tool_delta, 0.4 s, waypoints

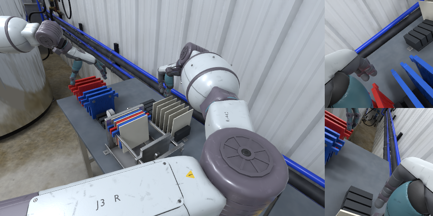R 46 427 713, -4 100 7, -49 -8 87, 3, tips 22 41 153, 24 75 155, 9 54 93. L -333 448 810, 1 100 0, -82 1 -57, 119, tips 21 20 148, 30 -136 150, 6 -137 151. Base. Camera 605, 5 59 80, 100 -9 0

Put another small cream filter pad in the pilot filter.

R501500499500500500501t500500500i500500500m500500499 L500501523501500500500t500501499i500499500m500500499 B500500500
